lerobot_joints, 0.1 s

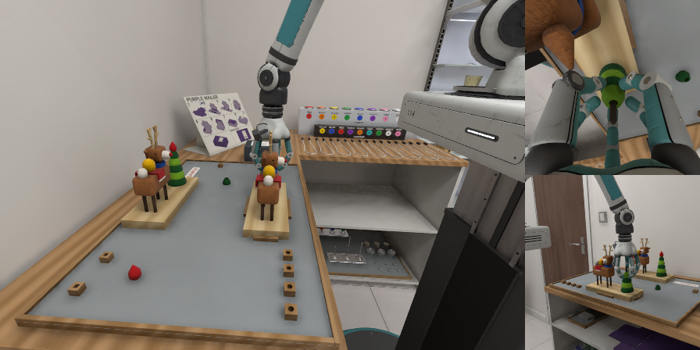R joints 31 37 117 -1 25 46, 451 -234 986, 0 -1 -100, 23 -97 1, 41, tips 0 -28 147, 27 -8 146, 17 24 146, -16 23 146, -26 -9 146. Torso joints 860. Base. Camera 441 468 1249, 4 -92 -39, -100 -6 3
{"j1.pos": 30.8, "j2.pos": 36.9, "j3.pos": 117.4, "j4.pos": -0.7, "j5.pos": 25.5, "j6.pos": 46.2, "grip.pos": 26, "thumb_x.pos": 0.0, "thumb_y.pos": -28.5, "thumb_z.pos": 146.5, "index_x.pos": 27.1, "index_y.pos": -8.4, "index_z.pos": 145.8, "middle_x.pos": 16.9, "middle_y.pos": 23.6, "middle_z.pos": 146.4, "ring_x.pos": -16.2, "ring_y.pos": 23.2, "ring_z.pos": 146.3, "little_x.pos": -26.1, "little_y.pos": -8.5, "little_z.pos": 146.0, "t1.pos": 859.6, "forward.pos": 0.0, "left.pos": 0.0, "turn_left.pos": 0.0}

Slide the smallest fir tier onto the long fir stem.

{"j1.pos": 30.8, "j2.pos": 36.9, "j3.pos": 117.4, "j4.pos": -0.7, "j5.pos": 25.5, "j6.pos": 46.2, "grip.pos": 29, "thumb_x.pos": 0.0, "thumb_y.pos": -30.3, "thumb_z.pos": 146.6, "index_x.pos": 29.8, "index_y.pos": -9.6, "index_z.pos": 146.7, "middle_x.pos": 17.9, "middle_y.pos": 24.6, "middle_z.pos": 146.4, "ring_x.pos": -18.4, "ring_y.pos": 25.6, "ring_z.pos": 146.2, "little_x.pos": -29.1, "little_y.pos": -9.5, "little_z.pos": 147.0, "t1.pos": 859.6, "forward.pos": 0.0, "left.pos": -0.1, "turn_left.pos": 0.0}
